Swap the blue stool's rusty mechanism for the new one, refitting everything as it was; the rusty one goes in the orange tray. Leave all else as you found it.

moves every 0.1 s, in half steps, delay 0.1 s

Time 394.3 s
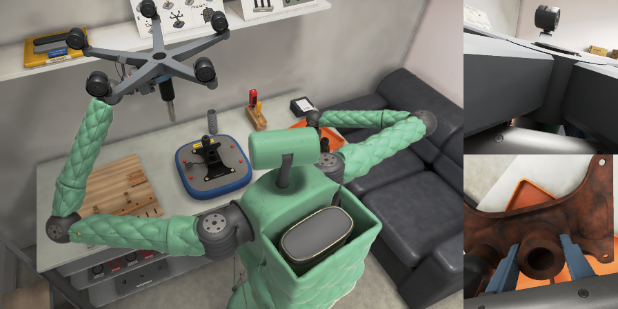C547 R602844575498600499402499517050e703744511 L444654491587494549550500413049e348748391

R502466547500532496500
R502480551500536496500
R502490553500536496500
R504488553500538498500
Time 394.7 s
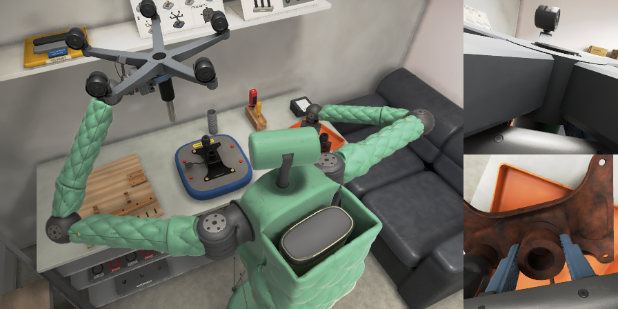C547 R602840585499600500408499539050e701744514 L444654490587494549550500413049e348748391

R504490551500536498500
R504496547500536496500
R503506541499536496500
R502514534499534496500
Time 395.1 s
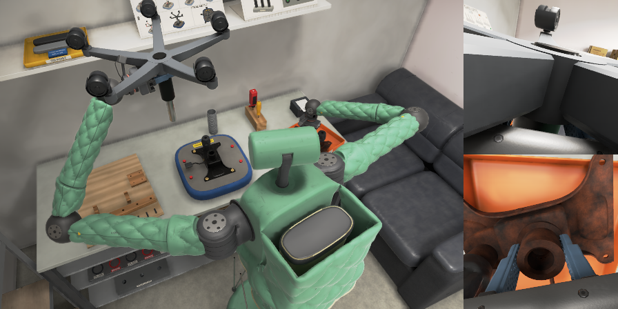C547 R603841597499600500423499564050e697746519 L444654491587494549549500413049e348748391

R503518525498526498500
R502518518498520498500
R503518508499512496500
R502516500499506496500
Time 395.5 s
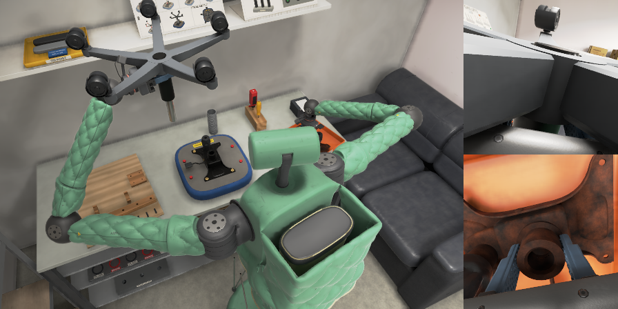C547 R603848603499600501438499579050e694747524 L444654491587494549549500413049e348748391

R500514496e478508530
R500510496e478504528
hold
R503490494
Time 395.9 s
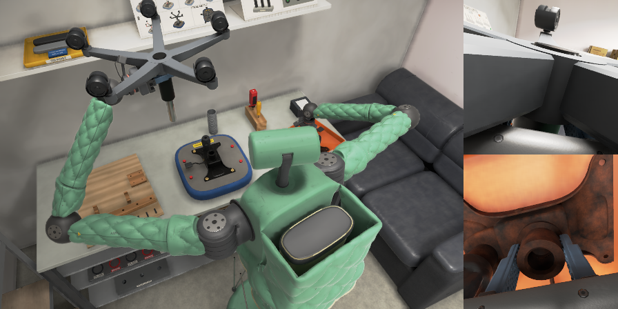C547 R603853604499600501440499580050e692748526 L444654490587494549549500413049e348748390

R500488496
hold
hold
R500490496
R500500496500500500518
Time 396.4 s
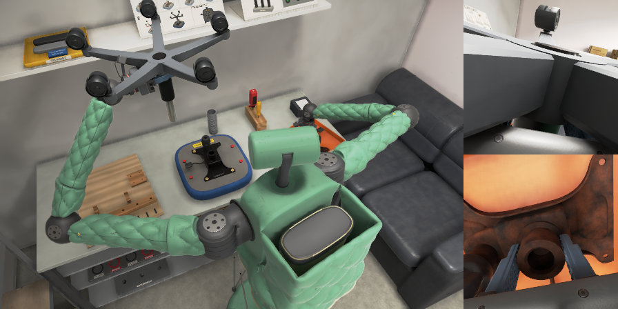C547 R603854604500600500440500580050e692748527 L444654490587494549550500413049e348748390

hold
hold
R502500498
hold
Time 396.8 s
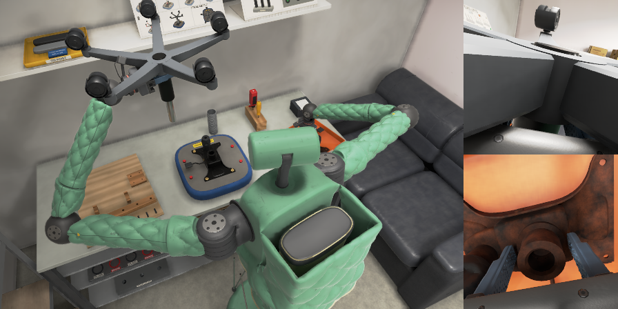C547 R603855604500600500440500580068e691748527 L444654490587494549550500413049e348748390

R500498498
R500494496
R500482496
R500468496
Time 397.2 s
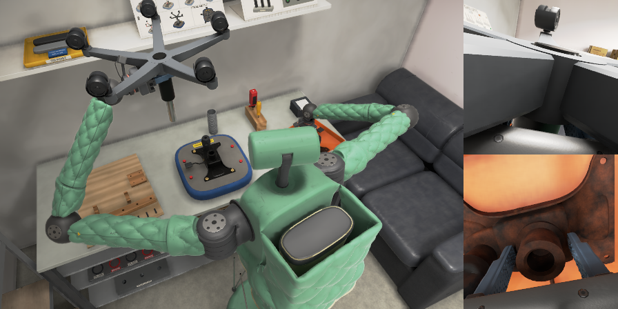C547 R603855604500600500440500580068e691748527 L444654491587494549549500413049e348748391

R499450496
R498432498500500500490
R498416498
R500412496500500500477
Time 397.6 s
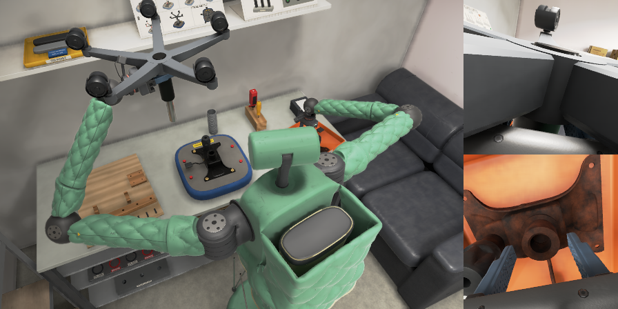C547 R603843604500600500440500580068e693747525 L444654490587494549550500413049e348748391

R502418498
R500430498500500500495
R498446498
R500464498
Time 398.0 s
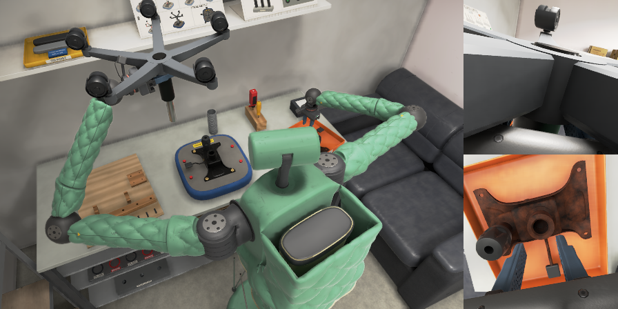C547 R603829604500600500440500580040e696745521 L444654490587494549550500413049e348748391

R500480498
hold
hold
R500496496
hold
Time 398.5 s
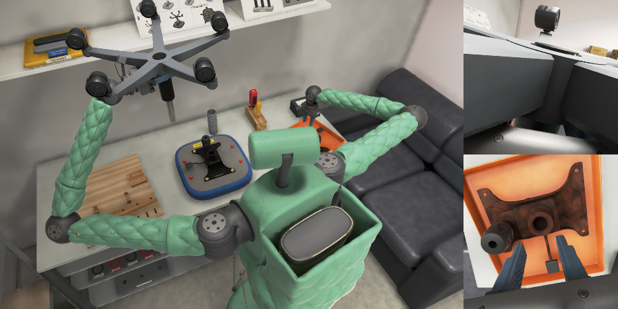C547 R603825604500600500440500580040e696744521 L444654491587494549549500413049e348748391

B495498498
B485494495
B474489492
B465485489
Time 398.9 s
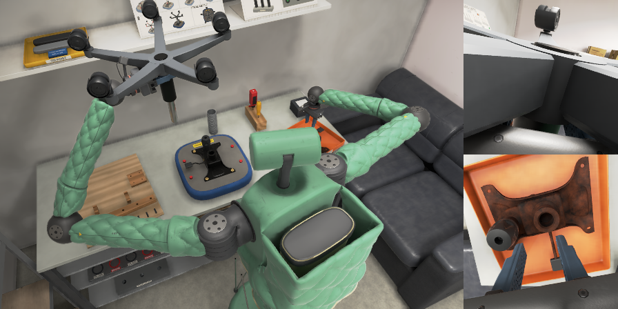C547 R608825601500600500441500581040e700744517 L447655490587493548549499413049e350748390

B456482485
B449479483
B444477481
B440475480
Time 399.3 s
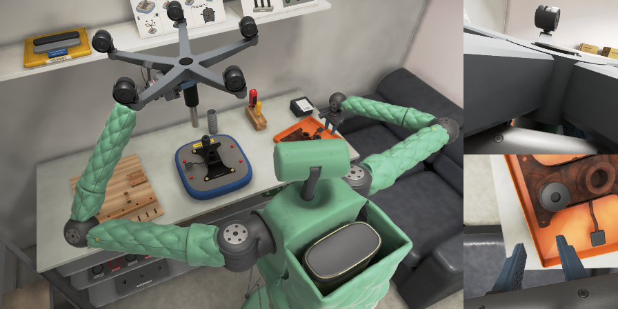C547 R636824585500600500445500583040e721744499 L471654480589494544545501410049e366747386

B439475480
B439475480
B442476480
B445478481
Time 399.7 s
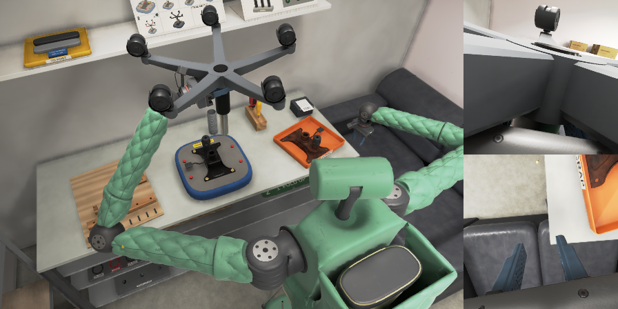C547 R669825563500600500450500587040e749744472 L499654468592494539539500408049e388748381

B450480483
B459483486
B469487490
B479491493
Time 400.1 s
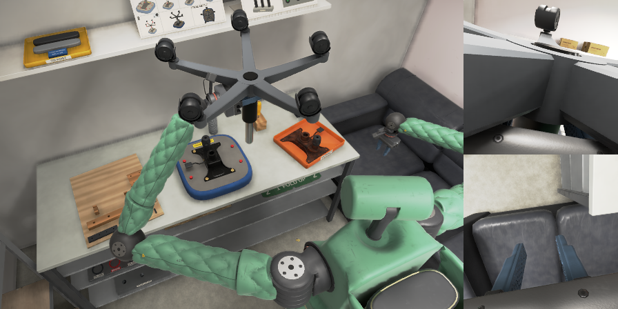C547 R695824544500600500454500589040e771745449 L520653457594494535535501406049e406748375

B489496496
hold
hold
L502486490500500500500
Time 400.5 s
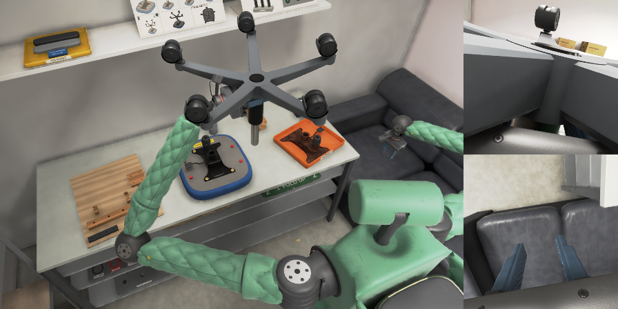C547 R699825540500600500455500589040e776745443 L523654456594494534534500406049e411749374

hold
hold
hold
hold
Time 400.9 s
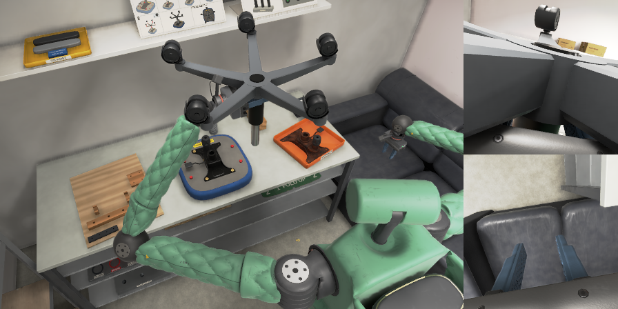C547 R699824540500600500455500589040e777744442 L523654455594494534534500406049e411747373

hold
hold
hold
R500498496 L502490492
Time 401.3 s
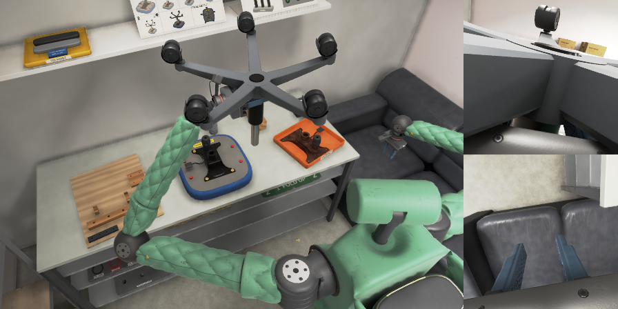C547 R699825540500600500455500589040e777744442 L522654456594493534534500406049e411748373

R502502496e493510514 L504494492e505506514
R502510496e493518514 L502502492e505516516
R500516496e493526514 L500510496e505522516
R498522498e493530516 L498516498e505528514
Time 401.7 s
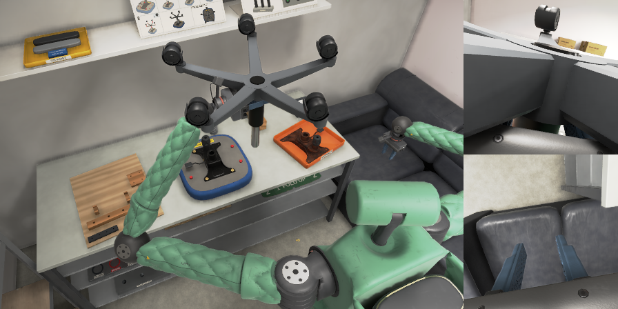C547 R699827540500600500455500589040e777746442 L523656455594494534534500406049e411749373

R498528498e493536516 L498522498e503532514
R498534498e493542514 L498526496e503538512
R500542496e493546514 L500534494e502544510
R500544496e493544514 L500536492e502546508
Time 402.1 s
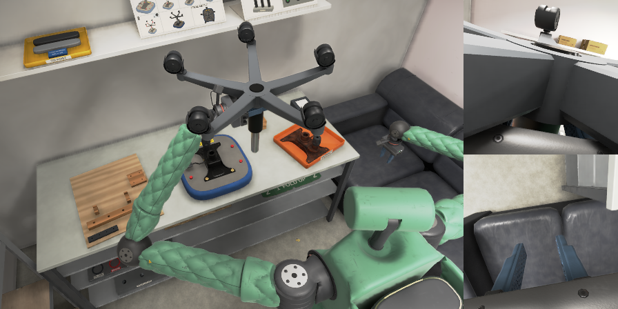C547 R699833540500600500455500589040e776753442 L523663456594493534534500406049e411757374

R500546496e493544516 L500538492e502546508
R500540498e493544514 L500532494e503542512
R500536498e493544514 L500530496e503540514
R500538498e493546514 L500530496e503542512
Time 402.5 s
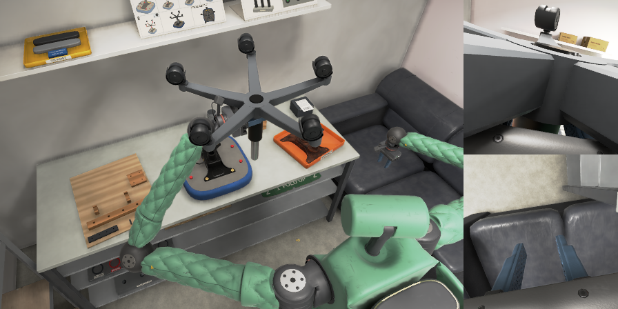C547 R699845540500600500455500589040e776762442 L523674455594493534534500406049e411766373

R500538498e493546514 L500530496e503542512
R500536498e493544514 L498528496e503540512
R500538496e493544514 L498532494e503542512
R500536496e493544514 L500530494e503542512
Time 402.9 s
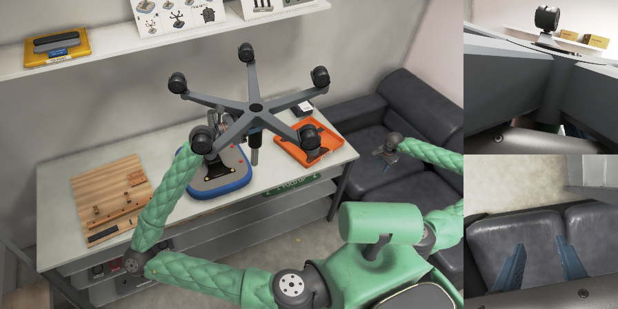C547 R699854540500600500455500589040e776771442 L523683455594493534534500406049e411775373

R500536498e493544514 L500530496e503540512
R500536498e493544514 L500528496e503540514
R498536496e493544514 L500528496e503540514
R498534496e495544512 L500526496e503538512
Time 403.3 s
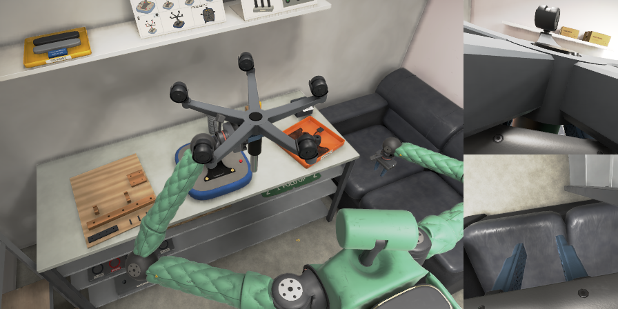C547 R699862540500600500455500589040e776780443 L523691455594493534534500406049e411784373

R500538498e493546514 L500530494e503542512
R500538498e493546512 L498530494e503544512
R500542498e493546514 L498534496e502544510
R500538498e495544512 L500532496e503542512
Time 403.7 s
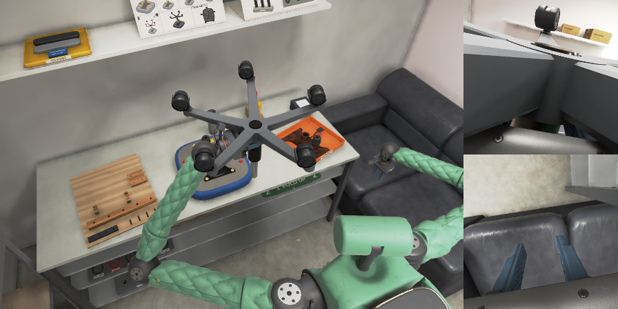C547 R699872540500600500455500589040e776789443 L523701455594493534534500406049e411793373

R500536498e495544512 L500530496e503540512
R500536498e495544512 L500528494e503538512
R500540496e495544512 L500532494e503542512
R500538496e495544512 L500530496e503542512
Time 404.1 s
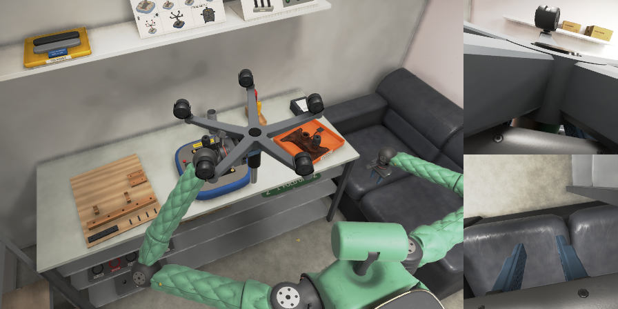C547 R699880540500600500455500589040e776798443 L523709455594494534534500406049e411802373

R500536498e495544512 L500528496e503540512
R498538498e493544512 L500530496e503540512
R498538498e495544512 L500530496e502542510
R500538498e495544512 L498532496e502542510
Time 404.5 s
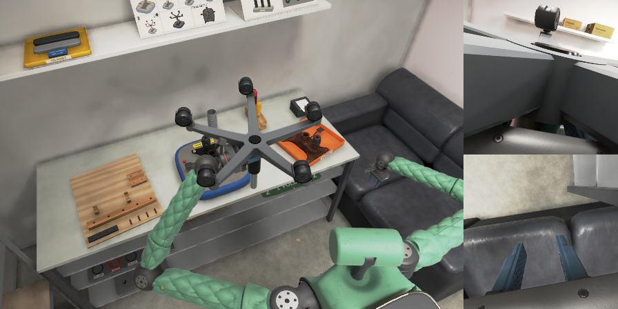C547 R699890540500600500455500589040e776807443 L523719455594493534534500406049e411811373

R500534498e495542512 L498528496e503540512
R500534498e495544512 L500526496e503538512
R500536498e495544512 L500528496e502540510
R500538498e495544512 L500530496e502542510
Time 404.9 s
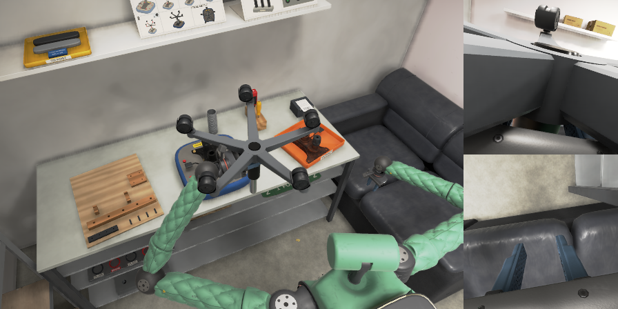C547 R699899540500600500455500589040e776816443 L523728455594493534534500406049e411820373

R500536498e495544512 L500530496e502540510
R500538498e495544512 L500530496e502540510
R500538498e495542512 L500530496e502540510
R500538498e495542512 L500530496e502542510
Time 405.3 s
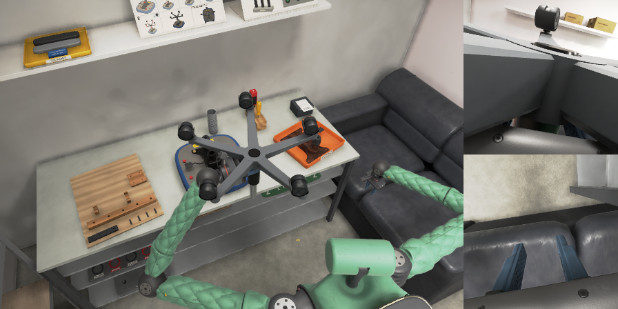C547 R699908540500600500455500589040e776825443 L523737455594493534534500406049e411829373

R500532498e494542510 L500526496e503538512
R500534498e494544510 L500528496e502540510
R498536498e494544510 L500530496e502540510
R498538498e494546510 L498530496e502542510
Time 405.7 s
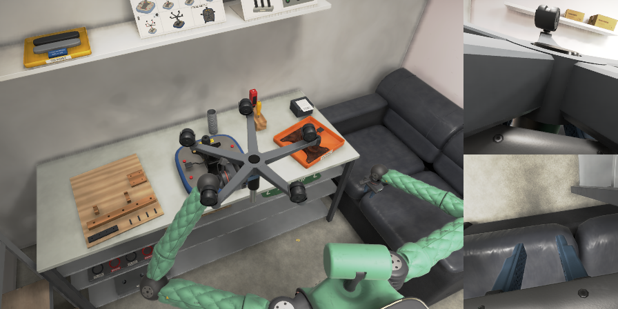C547 R699916540500600500455500589040e776834443 L523746455594493534534500406049e411838373

R500530498e496544508 L498522496e503536514
R500522498e496540508 L500514496e505530516
R500516498e496528510 L502508496e503522514
R500510498e494516510 L500502496
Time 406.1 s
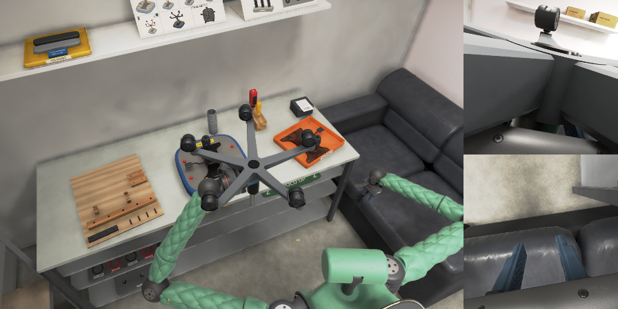C547 R699923540500600500455500589040e776843443 L523752455594494534534500406049e411846374

R500504498e494508510 L500498494
hold
L500490496
hold
hold
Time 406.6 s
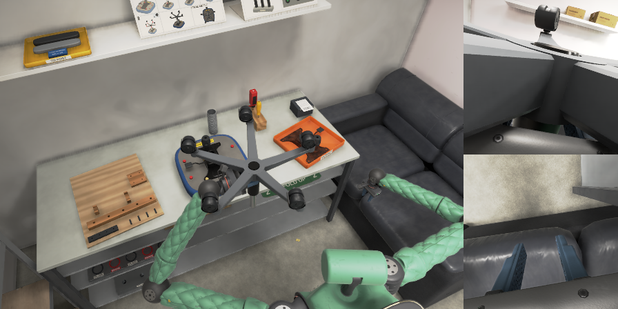C547 R699924540500600500455500589040e776844443 L523754455594493534534500406049e411848374

R498500498
R490512494500502500500
R476530493500506500497
R457554488500510500500
